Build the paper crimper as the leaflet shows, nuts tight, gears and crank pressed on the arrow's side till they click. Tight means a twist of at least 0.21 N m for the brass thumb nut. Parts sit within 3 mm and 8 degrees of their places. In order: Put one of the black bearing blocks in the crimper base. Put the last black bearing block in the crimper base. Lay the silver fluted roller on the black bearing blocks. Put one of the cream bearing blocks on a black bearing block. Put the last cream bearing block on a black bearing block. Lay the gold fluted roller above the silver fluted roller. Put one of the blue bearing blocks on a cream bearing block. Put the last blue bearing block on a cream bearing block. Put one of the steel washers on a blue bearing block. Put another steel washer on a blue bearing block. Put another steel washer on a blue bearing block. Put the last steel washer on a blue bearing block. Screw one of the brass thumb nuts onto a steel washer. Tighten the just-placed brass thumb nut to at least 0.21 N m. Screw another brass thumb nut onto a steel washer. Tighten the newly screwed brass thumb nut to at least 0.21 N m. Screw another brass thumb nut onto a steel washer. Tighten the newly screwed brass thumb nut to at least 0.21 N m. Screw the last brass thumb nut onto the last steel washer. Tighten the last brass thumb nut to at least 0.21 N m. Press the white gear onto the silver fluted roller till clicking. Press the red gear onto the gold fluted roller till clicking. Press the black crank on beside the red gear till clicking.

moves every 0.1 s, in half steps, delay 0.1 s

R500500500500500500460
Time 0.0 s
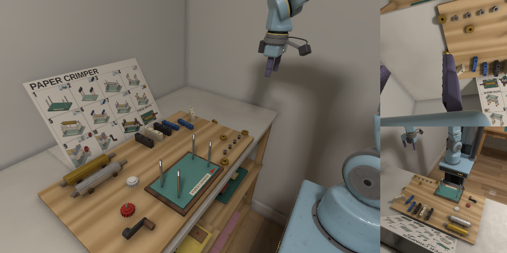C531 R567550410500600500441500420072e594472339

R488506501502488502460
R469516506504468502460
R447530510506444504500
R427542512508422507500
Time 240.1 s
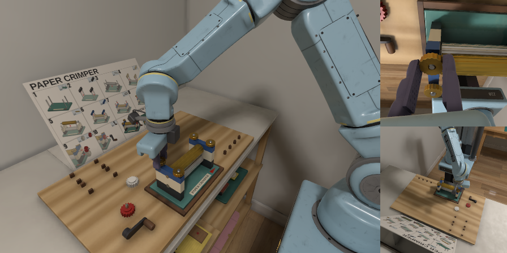C531 R485588349500600501534500594027e552492360

hold
hold
R502500500500528500500
R506500498500558500500
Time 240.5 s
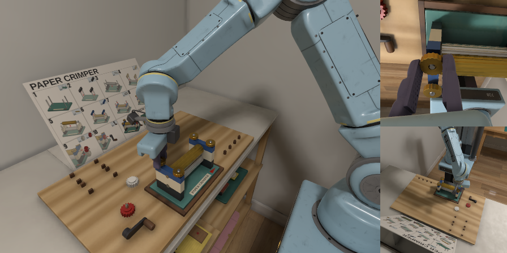C531 R485588349500600501533500595026e552492360

R508500497500584500500
R509500493500600500500
R507500490500610500500
R507500490500612500500
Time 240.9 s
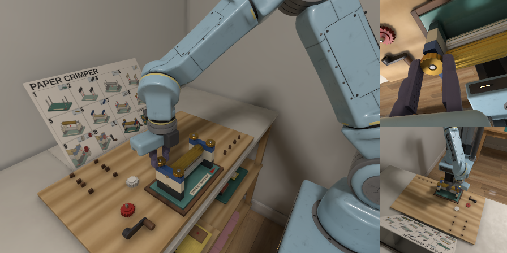C531 R487588348500600500579500562025e552489355

R503500488500612500500
R501500488500610500500
R499500488500612500500
R497500490500612500500
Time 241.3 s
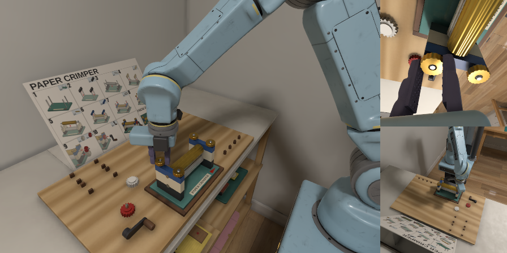C531 R487588345500600500599500483025e551487347

R493500489500612500500
R491500491500610500500
R490500493500610500500
R488500497500614500500
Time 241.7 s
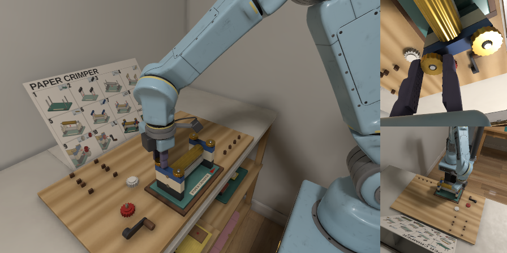C531 R486588343500600500553500415025e549486339

R488500499500616500500
R488500501500616500500
R488500505500618500500
R489500507500616500500
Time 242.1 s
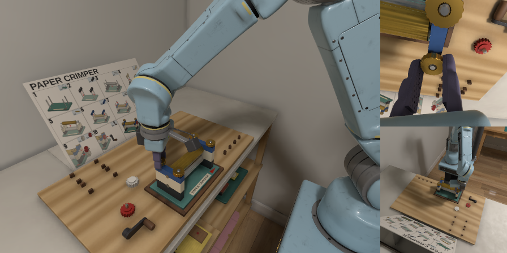C531 R483588343500600500470500405025e546487332

R491500509500616500500e485506463
R493500512500616500500
R495500514500618500500
R497500514500616500500
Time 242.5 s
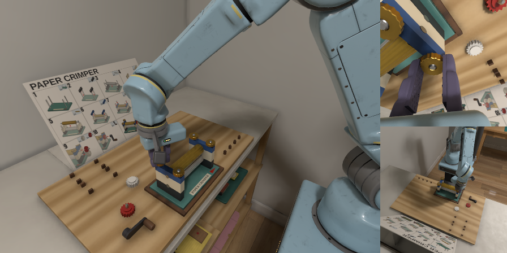C531 R481588344500600500408500462025e543488325

R501500514500614500500
R503500512500614500500
R507500513500616500500
R509500511500616500500
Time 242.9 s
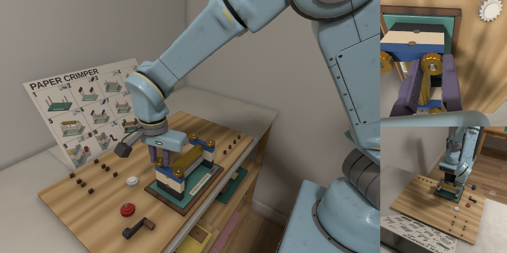C531 R481588347500600500411500546025e541490318

R511500509500616500500
R512500507500616500500
R514500503500616500500
R514500501500616500500
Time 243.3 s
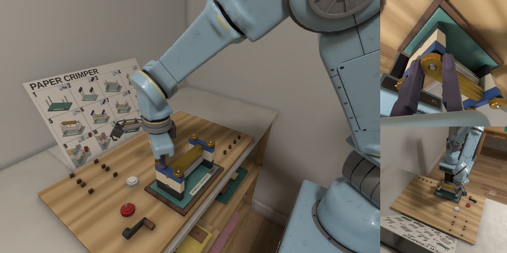C531 R484589349500600500478500598025e539492310

R512500499500606500500
R508500499502582500500
R506500498500554500512
R504500500500524500500
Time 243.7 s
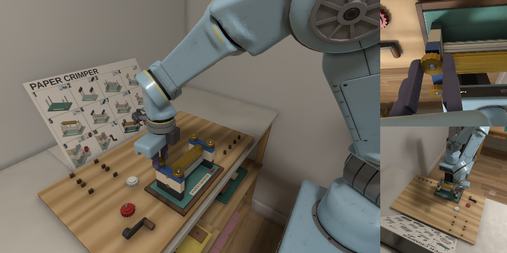C531 R486589348500600500552501586025e537495301

hold
hold
R500502502502484498500
R497500508500460500500
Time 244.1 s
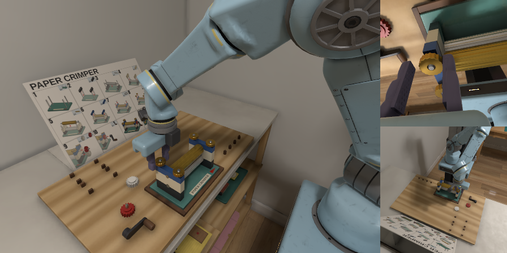C531 R486589348499600500561501579037e537496299

R493500510500432500500
R489500507500404500500
R484500501500388500500
R482498501500384500500
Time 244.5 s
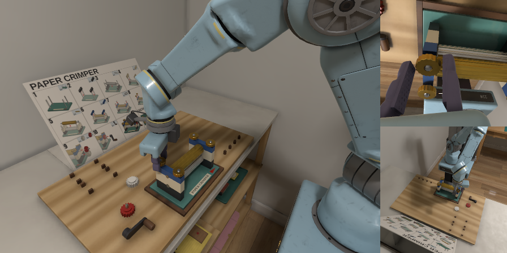C531 R485589350500600500516500599037e538493306

R484498495500386500500
R485500491500384500500
R487500489500384500500
R489500487500384500500
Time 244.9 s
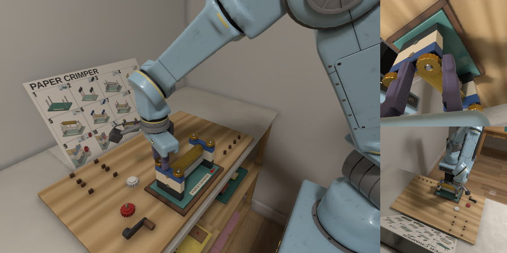C531 R482589349500600500435500576037e539491315

R493500483500384500500
R497500482500384500500
R501500484500384500500
R505500484500384500500
